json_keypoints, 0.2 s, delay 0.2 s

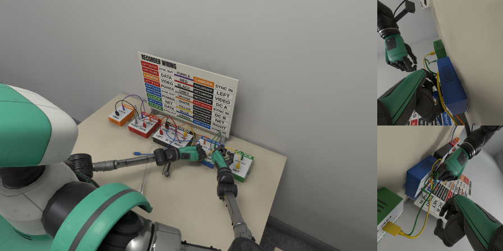R 597 -258 143, 99 -13 -7, 13 99 0, 0, tips 18 36 106, 19 58 107, 6 44 74, -10 40 66, -21 39 60. L 604 -115 55, 94 -4 -34, -1 99 -15, 4, tips 13 -33 106, 19 -60 109, 7 -45 63, -10 -44 56, -22 -42 51. Base. Camera -26 -421 917, 61 36 -70, 50 -87 -1
{"right": {"points": [478.6, -242.0, 152.0, 595.9, -267.6, 143.2, 598.5, -247.8, 143.1], "thumb": [17.5, 36.2, 106.2], "index": [18.6, 58.2, 107.4], "middle": [6.4, 43.5, 74.2], "ring": [-9.7, 40.4, 66.2], "little": [-21.2, 39.0, 59.6]}, "left": {"points": [490.9, -110.0, 95.5, 603.6, -103.1, 53.1, 603.8, -127.0, 56.6], "thumb": [12.7, -33.1, 106.4], "index": [18.8, -59.8, 109.1], "middle": [6.5, -44.8, 62.7], "ring": [-10.4, -43.6, 55.7], "little": [-21.9, -41.9, 50.9]}, "base": [0.0, 0.0, 0.000]}

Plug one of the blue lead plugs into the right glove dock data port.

{"right": {"points": [479.7, -242.3, 151.3, 597.0, -268.0, 142.3, 599.7, -248.1, 142.3], "thumb": [17.6, 36.2, 106.2], "index": [18.8, 57.7, 108.0], "middle": [6.3, 43.5, 74.2], "ring": [-9.7, 40.4, 65.4], "little": [-21.0, 39.1, 59.7]}, "left": {"points": [491.2, -111.6, 87.0, 603.4, -106.3, 43.8, 603.7, -126.1, 46.6], "thumb": [19.4, -50.5, 96.6], "index": [21.8, -40.6, 96.8], "middle": [6.5, -44.6, 63.1], "ring": [-10.5, -43.7, 55.3], "little": [-21.9, -41.8, 50.6]}}
